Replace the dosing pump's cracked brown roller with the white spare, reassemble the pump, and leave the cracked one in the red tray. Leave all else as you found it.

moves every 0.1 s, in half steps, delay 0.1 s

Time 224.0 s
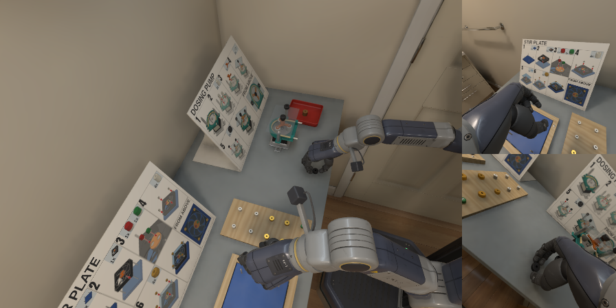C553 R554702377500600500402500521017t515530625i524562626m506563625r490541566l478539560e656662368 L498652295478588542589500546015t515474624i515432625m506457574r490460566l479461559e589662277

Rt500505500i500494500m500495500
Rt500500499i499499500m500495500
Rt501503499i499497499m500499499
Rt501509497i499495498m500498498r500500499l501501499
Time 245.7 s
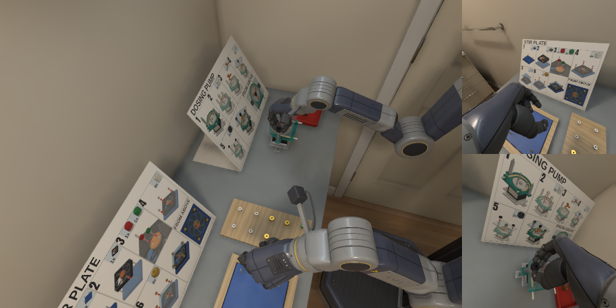C553 R524673402499600499450500587012t514532624i524561625m506558625r490542557l478541551e606654369 L499652295478588542589500546015t515474624i515432625m506457574r490460566l479461559e590662277

R497498495501610498500
R497498495501610498500
R497498497500610500500
R497498497500604500500
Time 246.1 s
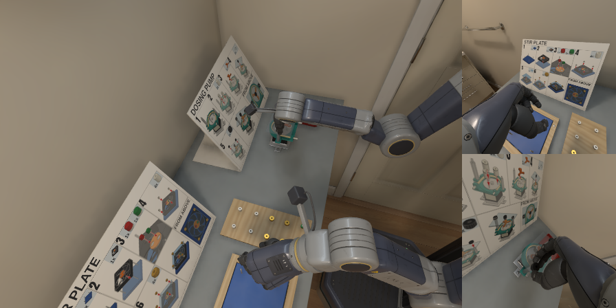C553 R524673402500600500521500598012t514532624i524561625m506558625r490542556l478542551e593645365 L498652295478588542589500546015t515474624i515432625m506457574r490460566l479461559e590662277

R497498497501564498500t504510497m499494497
R497498497499522498500
hold
hold
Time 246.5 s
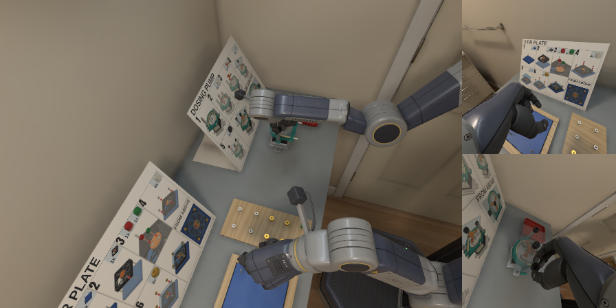C553 R523673401500600500565500576011t514533624i524561625m506558625r490543556l478542551e582633365 L498652295478588542589500546015t515474624i515432625m506457574r490460566l479461559e590662277

R502498499500500500500
hold
Ri499494498m500496499
hold
